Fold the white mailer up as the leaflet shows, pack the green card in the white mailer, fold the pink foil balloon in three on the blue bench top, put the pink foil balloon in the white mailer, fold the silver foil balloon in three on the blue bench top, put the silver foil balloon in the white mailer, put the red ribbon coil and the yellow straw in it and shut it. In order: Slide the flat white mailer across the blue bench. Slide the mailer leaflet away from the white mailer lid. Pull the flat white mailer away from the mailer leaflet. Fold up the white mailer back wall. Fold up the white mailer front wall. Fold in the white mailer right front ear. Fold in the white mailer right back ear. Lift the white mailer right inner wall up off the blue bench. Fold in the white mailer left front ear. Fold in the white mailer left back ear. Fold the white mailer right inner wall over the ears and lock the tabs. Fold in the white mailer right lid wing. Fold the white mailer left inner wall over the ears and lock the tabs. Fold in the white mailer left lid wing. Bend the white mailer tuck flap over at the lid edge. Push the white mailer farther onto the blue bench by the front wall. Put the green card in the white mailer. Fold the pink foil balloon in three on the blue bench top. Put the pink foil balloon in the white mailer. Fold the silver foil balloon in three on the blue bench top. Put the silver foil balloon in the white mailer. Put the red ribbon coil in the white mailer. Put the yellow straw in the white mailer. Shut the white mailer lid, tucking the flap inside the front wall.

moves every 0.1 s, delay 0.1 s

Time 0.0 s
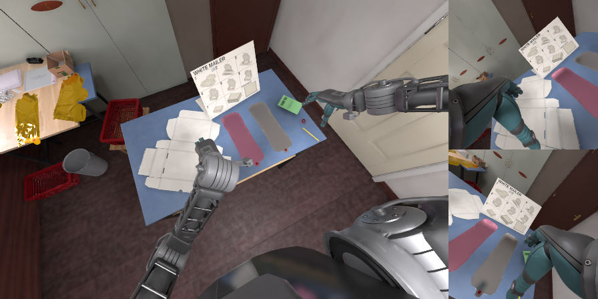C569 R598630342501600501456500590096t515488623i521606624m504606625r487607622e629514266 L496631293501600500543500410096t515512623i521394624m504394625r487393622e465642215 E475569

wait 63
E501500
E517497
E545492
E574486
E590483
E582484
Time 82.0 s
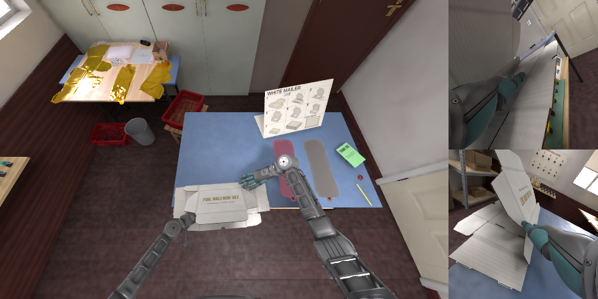C564 R554707301502598480400500494024t557604574i530635605m509650606r483645597e593642231 L483727265526594524426535443031t555397576i526356596m504345600r482355597e417640176 E500564

R509510528497499500500i500496503m497502497 Lt496500503
R529505515i498507495 Lt495500502
R546500504i497513490 Li499527521
R552497501i499512490 Lt497500502
R552496501i498507493 L496520491r499516514
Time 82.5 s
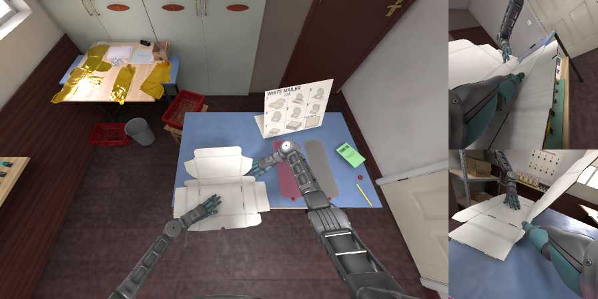C564 R565708315502597474400500493025t555604574i528634607m505653602r483645597e590634249 L483727265526594524426535443031t553396576i527356596m504345600r482355597e418640176 E500564

R552496501 L498510493t499500501
R538497500i499501498 L501502495t502501500
R517499499i500501499 L504495496t502500498
R501502497i501505494 L503486495i499523515m501526518r500510508
L501476496490499503500t502499498i500517510m502518511r501506505
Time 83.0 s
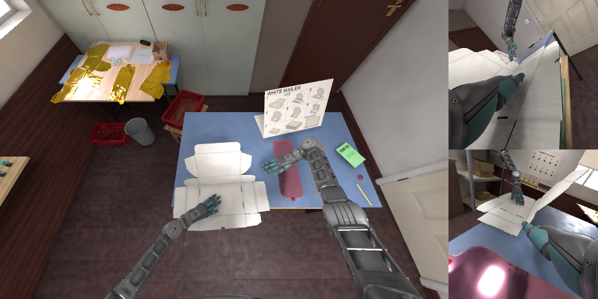C564 R587706317501597475400500493027t555604574i526639603m505653602r483645597e598628253 L484723266523594525424533444020t554397577i526367607m503356612r481367608e416639176 E500564

L499472503493506508500i500503502m502507504r501493495e516501491
L501473512494510509500i501483490m501496497r501488490
Ri500500499 L501475517495512510500i501476483m499478484r501488489
L500477517496513510500i501480484m499477482r500492492
L501478516496514509500i500490490m499482485r500494494
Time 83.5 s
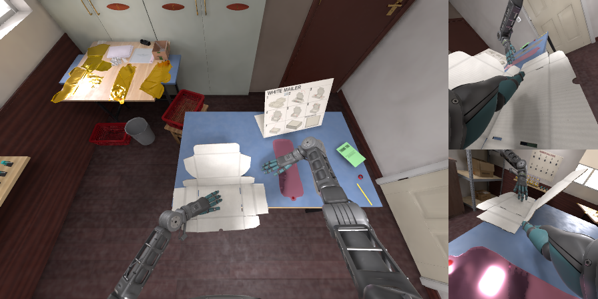C564 R587706316502597475400500493028t555604574i527641600m505653602r483645597e598628253 L485709269516598511416520449015t556396575i527367608m505366618r483361604e420641176 E500564

Ri500504495 L501478516495514508500i500496495
L501477516495514508500m500497497
L501477516496513508500i500499499m500498498
L501484512497510506500
L501493505
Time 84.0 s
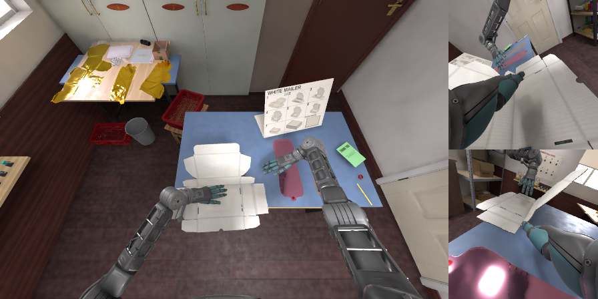C564 R587706316502597475400500493028t555604574i526640601m505653602r483645597e598628253 L484697278502600502404502472029t555396574i527357597m504347603r483355598e417644195 E500564

hold
hold
hold
L500501501
hold
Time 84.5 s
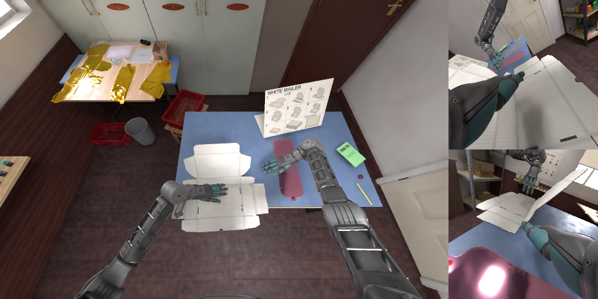C564 R587706316502597475400500493028t555604574i526640601m505653602r483645597e598628253 L485695279500600500403500476029t555396574i527356597m504347602r483355598e416644198 E500564

L500502501
hold
hold
hold
hold
Lt512510505i499506506m500503503r500501500
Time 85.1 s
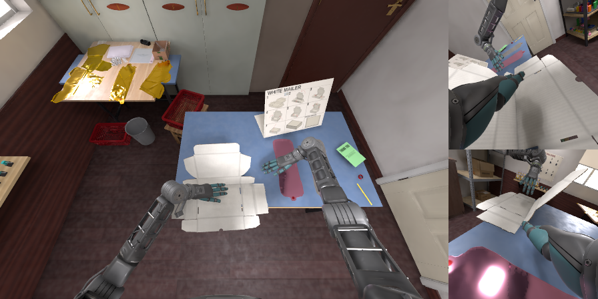C564 R587706316502597475400500493028t555604574i526641601m505653602r483645597e598628253 L485695279500600500403500476029t555396574i527356597m504347602r483355598e416644199 E500564

Lt523535522i497516516m500514512r501506507
Lt513565539i496525521m500528519r502512511
Lt477587545i495532521m500537518r504527519
Lt445584531m499528512r504525516
Lt450556512m499517505
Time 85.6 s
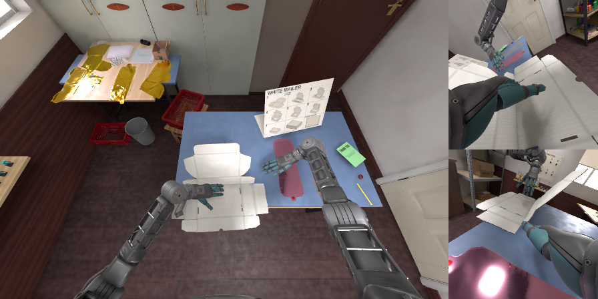C564 R587706316502597475400500493028t555604574i526641601m505653602r483645597e598628253 L485696279500600500403500476062t571454612i523381618m505373620r485369610e416644199 E500564

Lt467528500m500510502r501514505
Lt487512497
R501500497500501500500 Lt492494500i500506502m500511500r500514502
R502499485502504499500 L501500500500501500500t496486500i500512501m500513499r500514501e504501500
R504498472504506498500 L502501500500502501500i500512501m500511500r500513500
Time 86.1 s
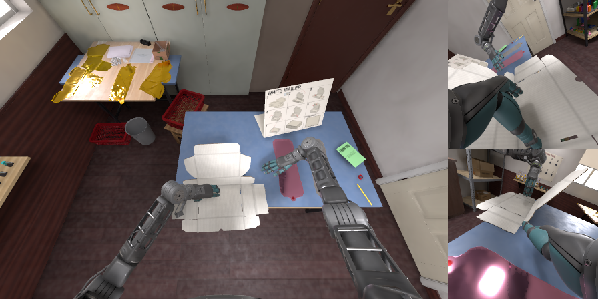C564 R587706316502597475400500493028t555604574i526641601m505653602r483645597e598628252 L485696279500600500403500476096t517509624i521395625m504395626r487394621e417645199 E500564

R506497464505508498500 L503502498500502501500t499489500i500510500m500512500r500512500
R507495458506510498500 L503502500500503501500t500495500i500510499m500513500r500512500
R507493452508511497500 L503502501499503501500t500494500i500510500m500511500r500505500
R507493446508511497500 L503503500499504501500t500495500i500503500m500505500r500505500
R507494445508512497500e511497422 L504503500500504501500t500498500i500501500r500503500
